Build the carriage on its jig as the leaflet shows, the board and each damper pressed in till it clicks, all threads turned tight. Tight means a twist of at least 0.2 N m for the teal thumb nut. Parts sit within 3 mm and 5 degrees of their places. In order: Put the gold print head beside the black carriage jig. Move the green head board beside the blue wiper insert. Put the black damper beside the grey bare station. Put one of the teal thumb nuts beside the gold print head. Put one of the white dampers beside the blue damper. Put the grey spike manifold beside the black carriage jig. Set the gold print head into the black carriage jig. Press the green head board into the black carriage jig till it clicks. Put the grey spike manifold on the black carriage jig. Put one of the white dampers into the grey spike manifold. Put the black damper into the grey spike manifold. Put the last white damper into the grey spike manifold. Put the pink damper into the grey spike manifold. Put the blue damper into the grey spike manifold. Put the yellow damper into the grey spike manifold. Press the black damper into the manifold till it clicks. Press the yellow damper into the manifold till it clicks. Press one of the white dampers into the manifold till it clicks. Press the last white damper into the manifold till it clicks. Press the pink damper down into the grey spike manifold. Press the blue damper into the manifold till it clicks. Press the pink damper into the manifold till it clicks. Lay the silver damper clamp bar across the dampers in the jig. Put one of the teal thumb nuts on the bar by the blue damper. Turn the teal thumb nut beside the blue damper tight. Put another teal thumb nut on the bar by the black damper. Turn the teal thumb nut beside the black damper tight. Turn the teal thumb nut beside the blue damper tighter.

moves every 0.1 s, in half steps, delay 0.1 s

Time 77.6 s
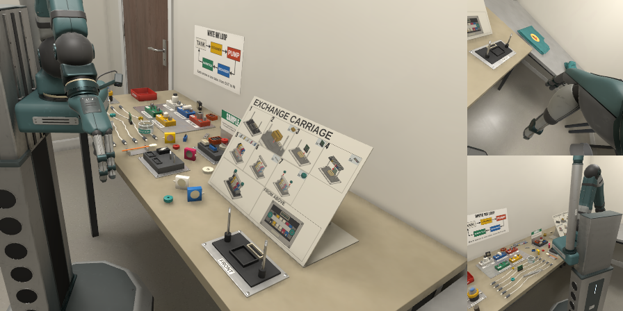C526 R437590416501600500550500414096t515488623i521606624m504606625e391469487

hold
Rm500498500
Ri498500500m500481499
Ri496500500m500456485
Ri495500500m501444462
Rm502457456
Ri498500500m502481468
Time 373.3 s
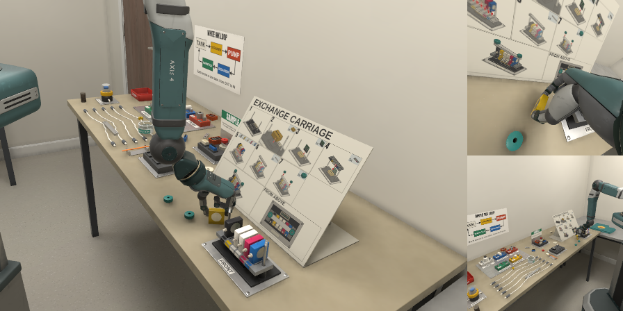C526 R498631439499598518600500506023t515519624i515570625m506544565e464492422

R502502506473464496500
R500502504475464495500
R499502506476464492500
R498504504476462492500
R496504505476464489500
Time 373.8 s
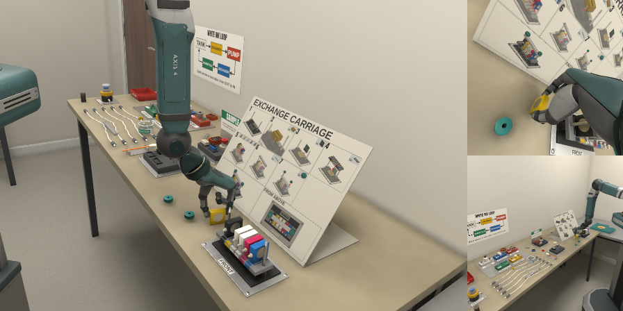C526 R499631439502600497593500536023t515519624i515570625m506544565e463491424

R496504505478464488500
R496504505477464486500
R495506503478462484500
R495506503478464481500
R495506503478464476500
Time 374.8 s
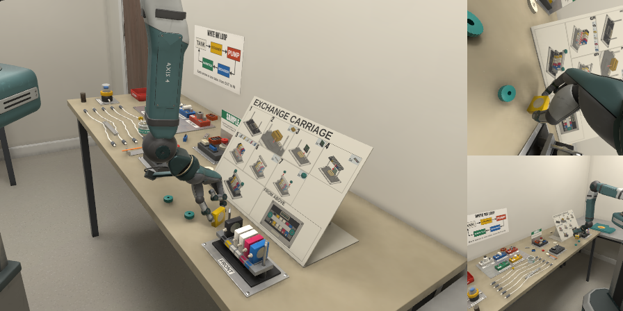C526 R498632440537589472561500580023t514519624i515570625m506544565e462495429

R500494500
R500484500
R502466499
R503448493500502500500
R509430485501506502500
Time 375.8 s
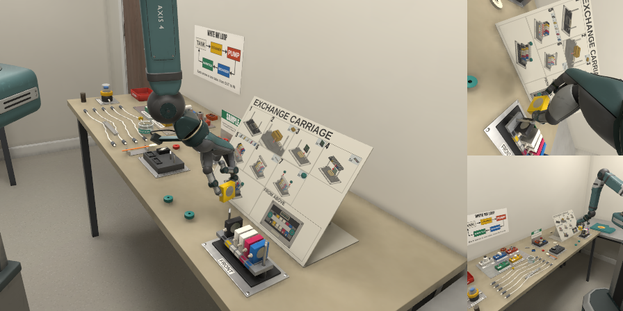C526 R505604426528591470573500568023t515519624i515570625m506544565e454468415

R540492417505526504500
R534522431504520502500
R521538458501512502500
R509540480
R501526494
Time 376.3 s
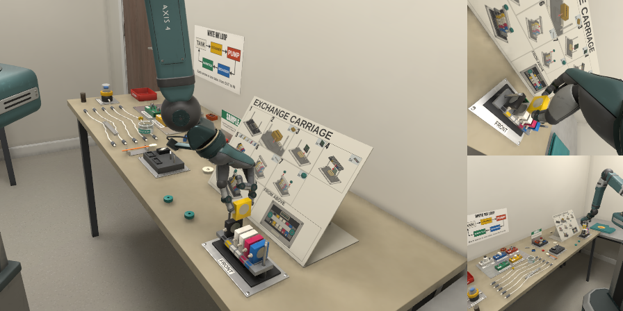C526 R511608412521593468583500556023t516519624i515570625m506544565e457471407

hold
hold
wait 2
R498502501
R496504500501500502500
R496506500
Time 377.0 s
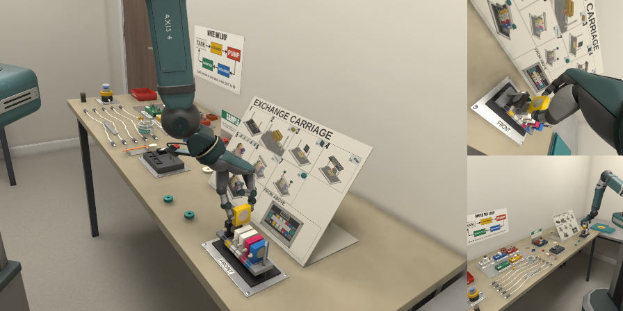C526 R511610412521592468583500556023t516519624i515570625m506544565e459474407

R497510502501502502500
R497522502
R498534501
R500536500
R500532500
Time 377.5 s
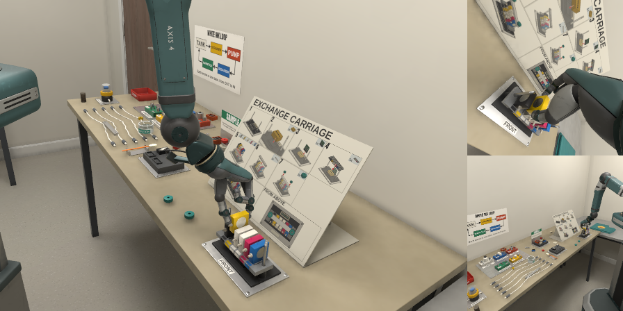C526 R511617412520593469584501555023t516519624i515570625m506544565e462480408

R500524500t500508499
R500516500
R500514500
R500510500
R500506500
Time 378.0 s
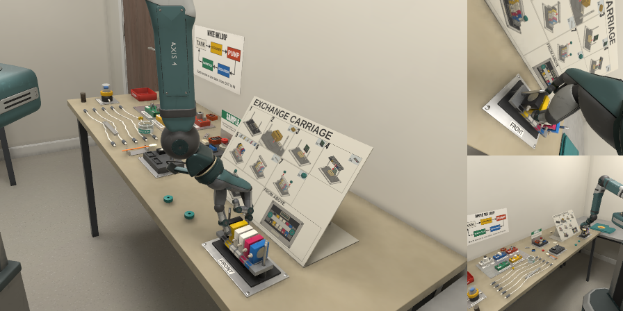C526 R511621412520593469584501555023t515519624i515570625m506544565e464484408

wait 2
R500502500t500504499i500496499
R500500500t501500500i500500501
Rt500498500i500502500
R500498500t500496500i500504500
R500492500t500496500
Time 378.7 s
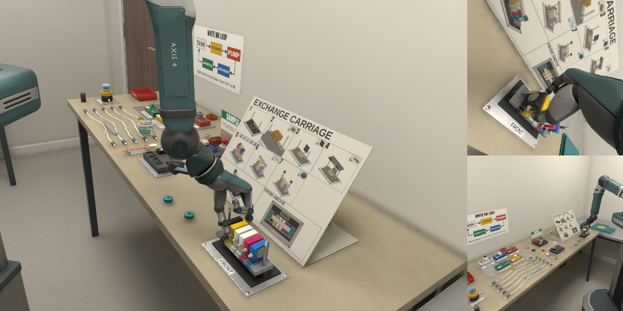C526 R511621412520593469584501555026t515518624i515571626m506544565e464484408

R500484500i500504500
R500474500t500501500i500503500m500499505
R500470500m500500506
R499480498m500500506
Rm500500505
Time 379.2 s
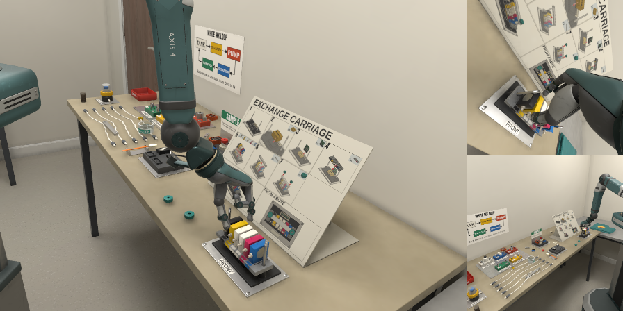C526 R511616412520593469584501555029t515516624i515576626m506543569e462479408

R500500500t500501500
hold
R500500500501502502500t500505500i500494500m500500501
R498494501507508503500
R497488502515518505500t500505500i500494500
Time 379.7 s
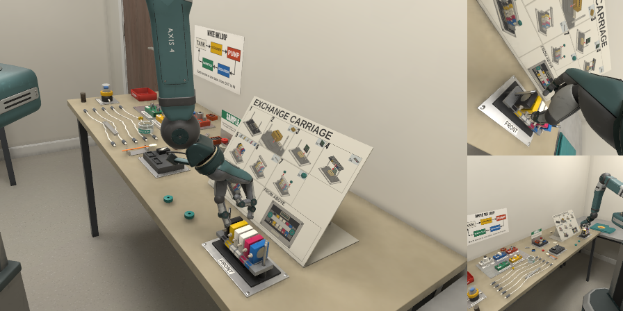C526 R511616412519593469584501555027t515518624i515575626m506543573e461479407

R497484502520524506500t500504500i500494500
R497482502522528508500t500504500i500494500
R495480503524532508500t500504500i500494500
R496478505526534507500t500504500i500493500
R496486505524532508500t500504500i501493500
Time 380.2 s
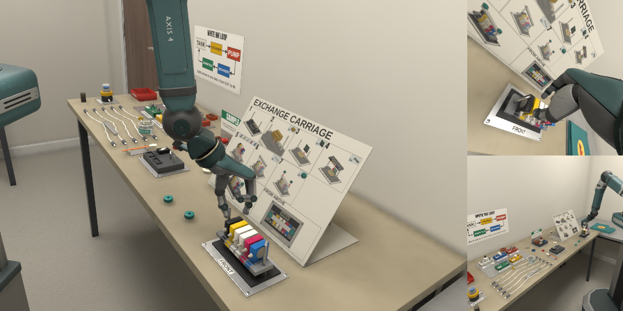C526 R509612413508598483594498534016t515524624i515566626m506543574e459474406

R497492502519526507500t500505500i501493500
R497502502515520505500t500505500i501493500
R497510502511514502500t500505500i501493500
R498520501506508501500t500505500i501493499
R500524500t500505500
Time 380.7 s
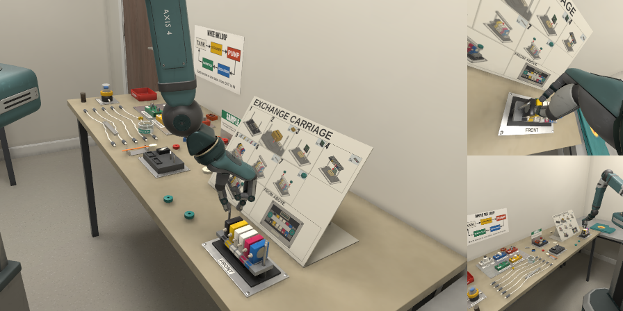C526 R508611415501600499599499512004t515531624i516556626m506543574e458473406

R500516500t500505500
R500506500500500500500t500505500i500499500
Rt500505500
Rt500505500
Rt500506500
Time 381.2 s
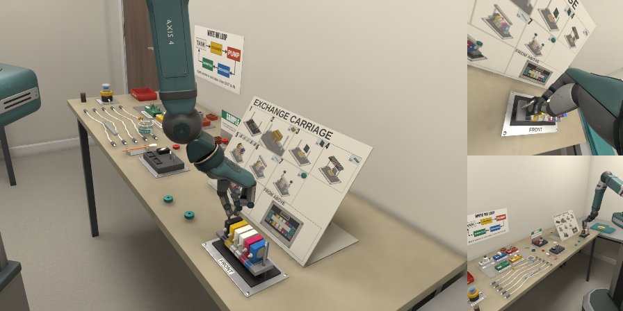C526 R508614415501600500599499510000t516538625i517551626m506543574e460476406

Rt500507498i501493498
R500504500t500509497i501490497m500500497
R500512500499500503500t500504498i501494498
R500520500m500500497
R500522500i501496499m500500497
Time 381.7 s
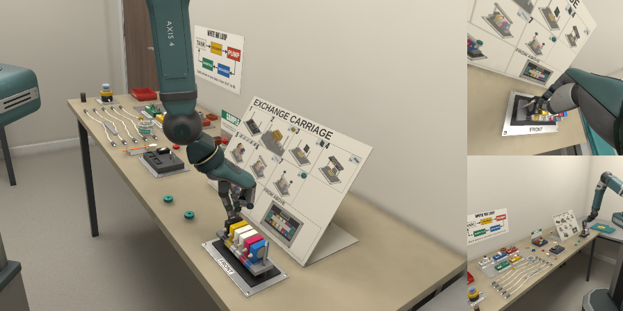C526 R508615415500600500599500510000t515540625i517551625m506543572e461477406

R500524500
R500532500t501514495i502488495
R501534497t503523491i504479490m500501498
Rt504526488i505474487m500500497
R500518500m500500497
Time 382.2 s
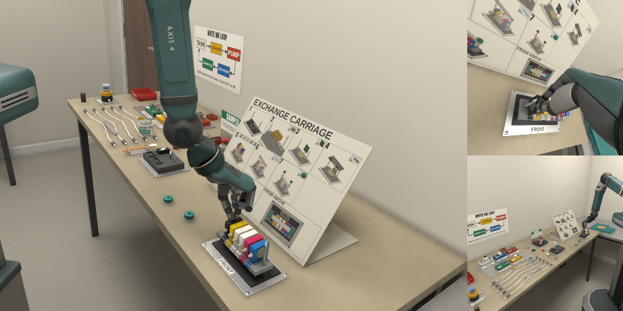C526 R508617415500600500599500510000t515540624i517550625m506544568e462478406

R501496497m500500497
R501484497
R500484500t504525489m500501498
Rm500501498
R500498500
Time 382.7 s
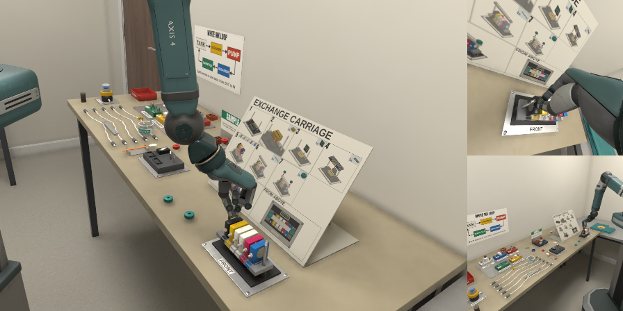C526 R508615415499600500599501510000t514541624i517549625m506544564e460476406

Rt505524489i505477488
Rt504523490i504478489
Rt505525489i505476488
hold
R504500495500502500500t503516493i503484493m500501498
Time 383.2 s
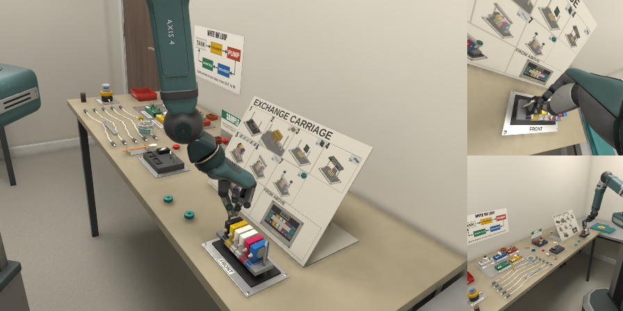C526 R508614415500600500599500510000t513542624i517549625m506545563e460476406

R510498489500504500500t502507497i502493497m500501497
R513498482500504500500t502500499i501500500m500501498
R514502481500504500500m500499502
R512506485500504500500t501501499m500498505
R505510492m500498506
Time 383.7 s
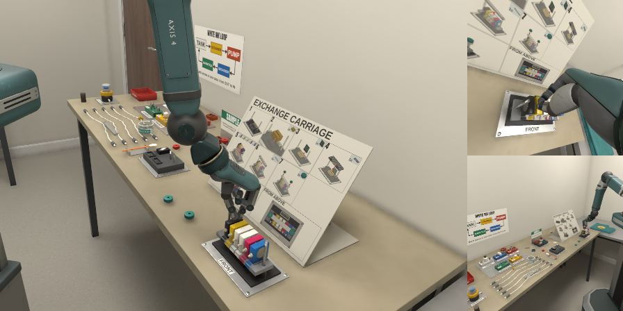C526 R510614412499600500600501508000t514540624i518551626m507546561e460476404

R501516497
R500520500m500500503
R500522500
R497530499500500500500t502512496i502490496
R497532499t503522491i504481490m500500499
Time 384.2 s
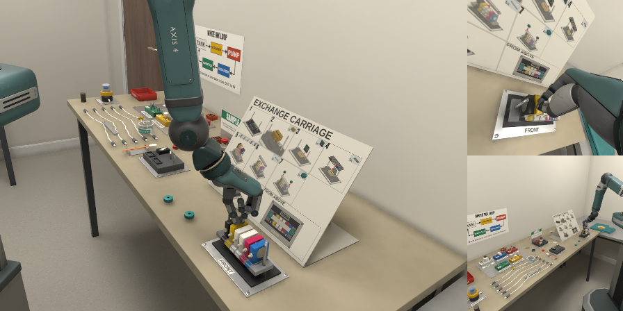C526 R511616411500600500600500507000t514539623i518550625m506544568e462479404

Rt503527489i504477488m500500497
R500518500
R501500497m500500497
R503488493m500501498
R509482487499502498500t507524490m500501498
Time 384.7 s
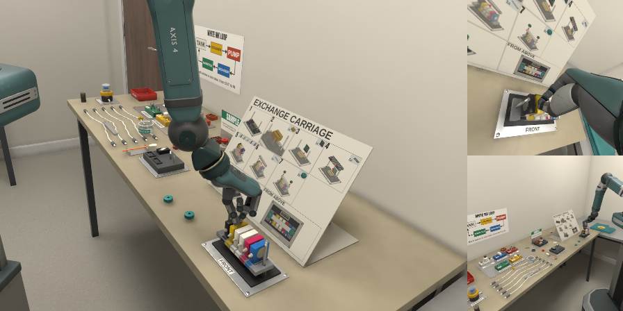C526 R511617411500600500600500506000t511542623i517548624m507544565e462478404

R511486484500504500500t507524490i504477488
R511496481500504500500
R511506484500504500500i505476488
R505512492
R499514498
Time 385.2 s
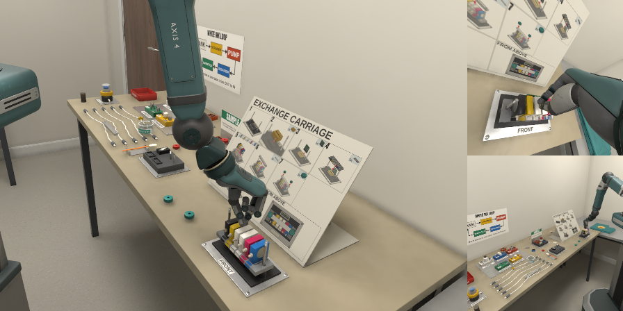C526 R514615407500600500600500503000t510543623i518548625m507545563e461477401

R500518500t506505499i501496499m500500499
R500522500t505502500i501500500
R500528500t506500500i500504501m500499503
R499532503t507503500i501500500m500499506
R501528502t507509497i501494497
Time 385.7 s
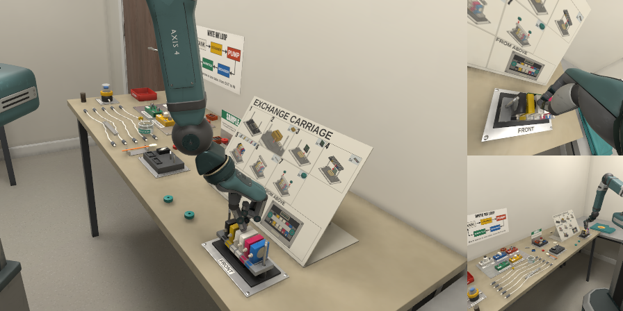C526 R514617406500600500600500503000t508544622i518546624m507545563e462480401

R501518502t508514496i502489495m500500502
R501498502t507511497i500492497
R504486500t508512497m500500499
R508482490500502500500t508505499i500501500
R509486485501504497500t507500501i499504501m500500502
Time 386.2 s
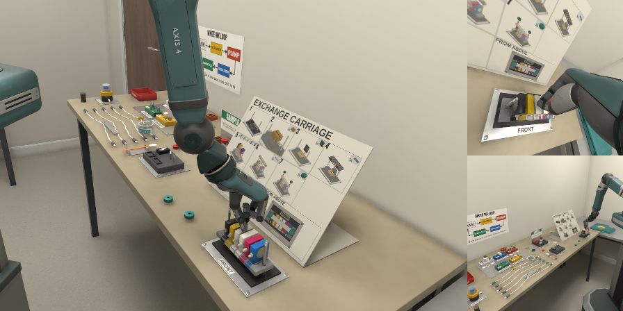C526 R514616406499600500600501503000t508545622i518543623m507544567e462478401

R513496482501504497500t507497502i499506502m500500504
R510506486500504500500t510523490i504480489m500500501
R505510492t509521491i503482491m500500497
R501514497t507511496i502492496m500500497
R500520500t506499501i500503502m500500497
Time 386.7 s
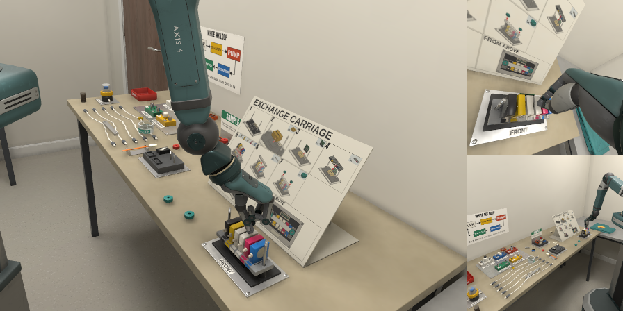C526 R516616403500600500600500500000t509551620i519539621m507544568e462479399

R500522500t505495502i499508503m500500497
R498524501t504494503m500500499
R497528502t506503499i501498499m500500501
R497526499t507513495i502489494m500500501
R497514499t508516492i503484491m500500499
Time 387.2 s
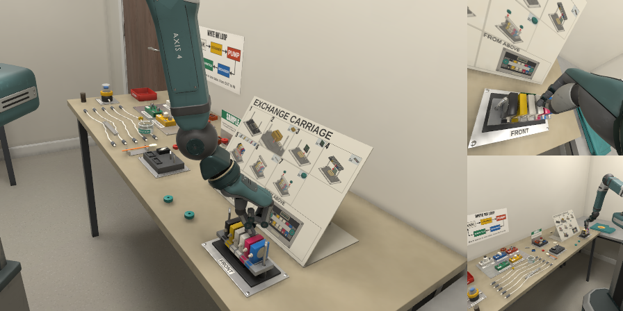C526 R517617403501600500600499500000t509551620i519542622m506544566e463481399

R501494502t507515493i502486492m500500498
R505482497m500500497
R507478488500502500500t508515494
R508486483500504500500
R513496482500504500500
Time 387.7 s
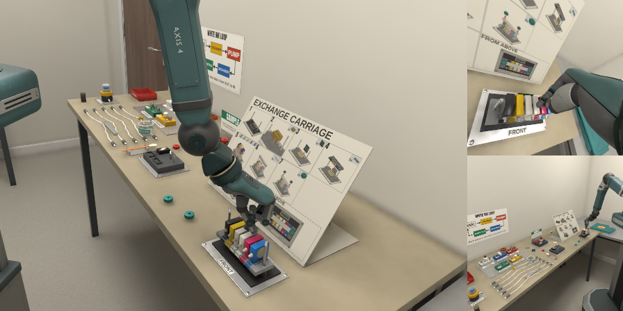C526 R517615402500600500600500499000t509552620i519538620m506545564e462478398

R512506485t509515493
R505510492
R501514497t509513494i502491495m500500498
R500520500t507505499i501498498m500501497
R500524500t506497503i500506501
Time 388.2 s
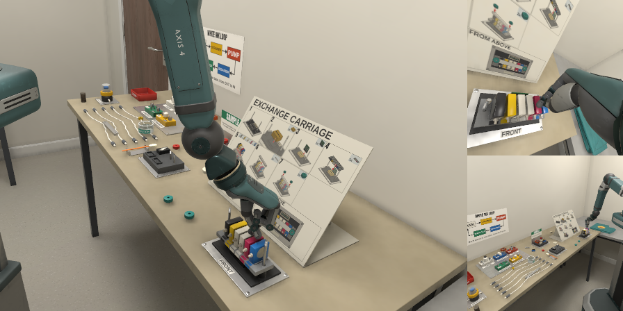C526 R519616399500600500600500498000t509552620i519538620m506546564e463480396

R498524501t505493505i500508502m500499499
R497526502t507501501i501499499m500498502
Rt508510496i502489495
R495516503t509514493i503484492
R498496504m500498500
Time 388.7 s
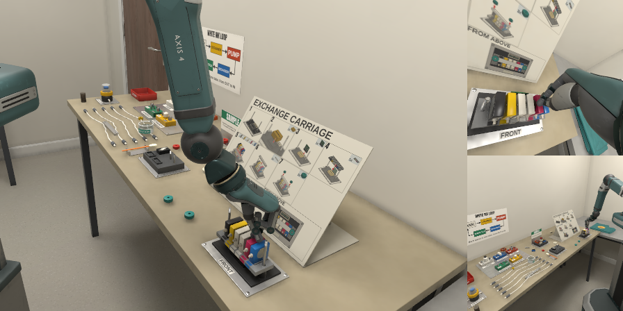C526 R519617398502600500600498498000t508554620i519541620m506546563e463482396

R503482501501502502500m500499500
R506480491t509514493i502489494
R509486485500504500500
R513498482501504502500
R510506486
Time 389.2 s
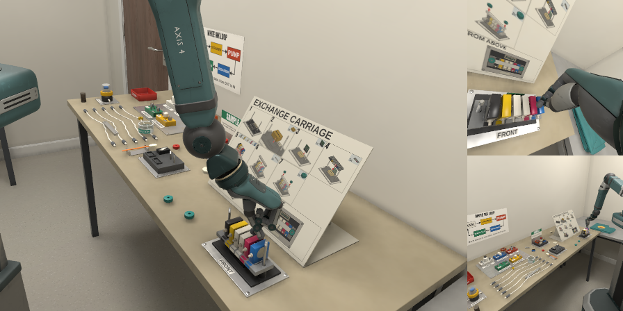C526 R521614396500600500600500495000t508554620i519538620m506546563e462479395

R505510492
R501514497t508513494i503489493
R499520498t507507498i502495496m500500498
R500524500t506499503i501503500m500501498
R500524500500500500500t505492505i500510502m500500498
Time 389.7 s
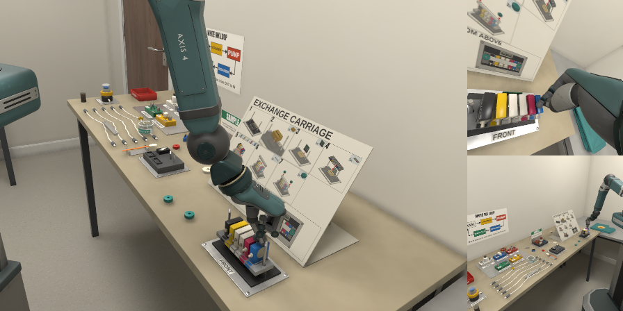C526 R522617395500600500600500495000t509553620i519538619m506546562e463482394

R497528499i500509502m500498501
R498526501i500507502m500497503
R498512501t504492503m500497504
R498490501t503492503i501505502m500497504
R498478501i501505503m500498504
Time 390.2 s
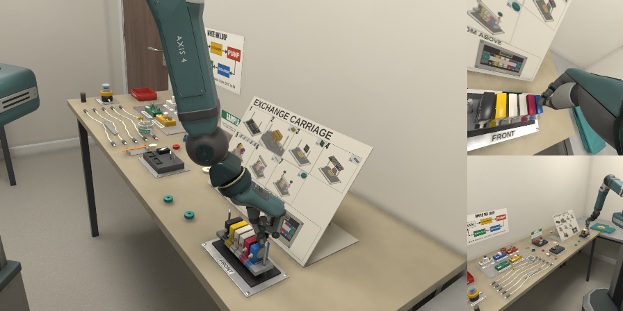C526 R522617395501600500600499495000t509553622i520542619m506546563e463482394

R498480501t502494503i502503502m500498504
hold
Ri502506503
Rt501498501
R498500504
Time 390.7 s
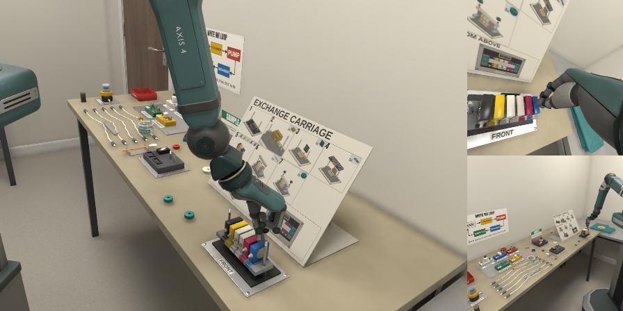C526 R522614395500600500600500495000t510547624i521543620m506545566e462479394

R491500513500498500500
R489502519500496500500i501503501
R490504521500496500500
R491508515
R495512508500498500500
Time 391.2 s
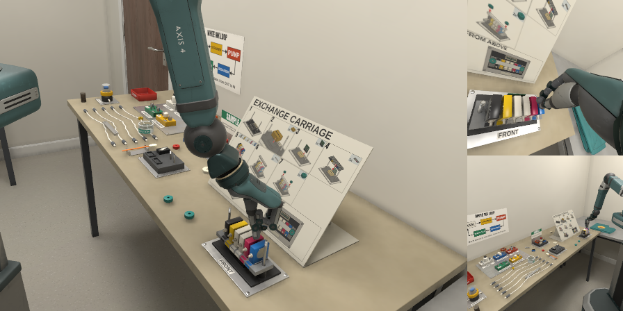C526 R520614398500600500600500497000t510545625i522547622m506545566e462479396

R499516503
R501524502
R498532501
R498540501i499500500
R498544501
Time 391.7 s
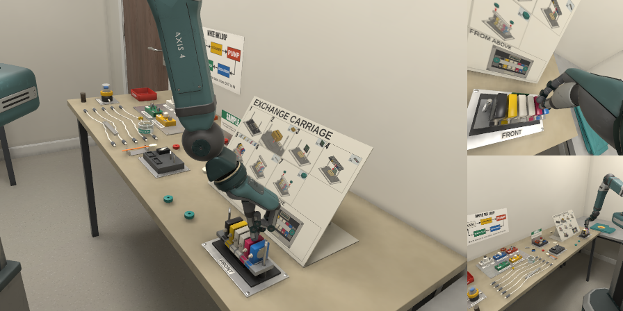C526 R519616399501600500600499498000t510544625i523548622m506544566e463481397

Ri499499500
R498526501
R498498501
R499484503
R499484503
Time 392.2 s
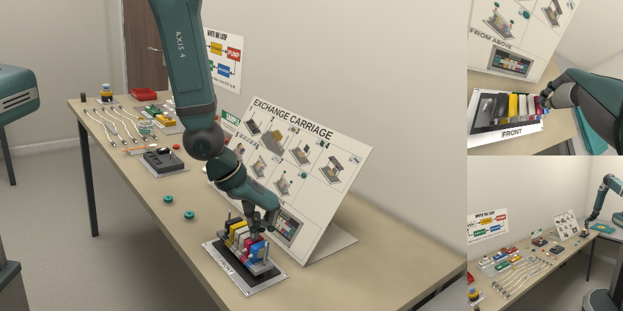C526 R519616399499600500600501498000t510544625i522548623m506544567e462480397

hold
hold
hold
hold
hold
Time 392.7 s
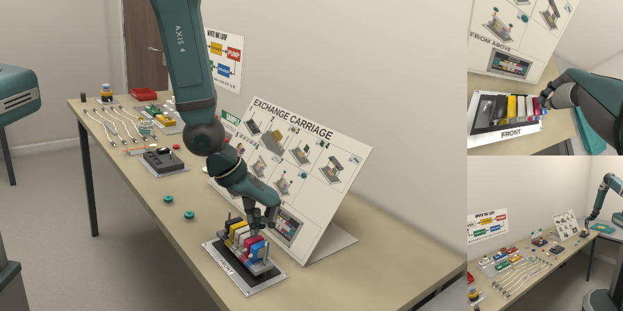C526 R519614399500600500600500498000t510544625i522548622m506544567e462478397

hold
R500498500
Rt501502500
hold
Ri499499499
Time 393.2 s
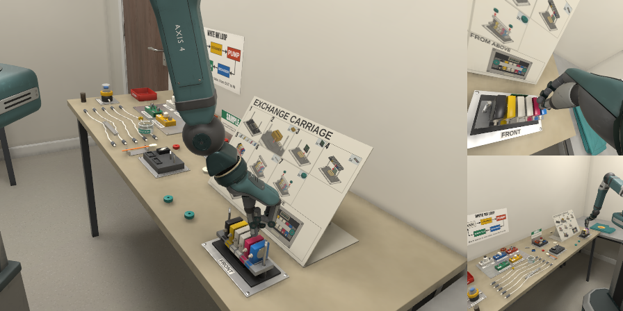C526 R519614399500600500600500498000t510544625i522548622m506544567e462478397

R497498502i500498499
R486486516502500496500t501496501i499504501m500500502
R471474533506500491500t501485502i498515502
R451474557510500486500t502483501i498523501m500498505
R435482577514500484500t501481500i497520500m500500506
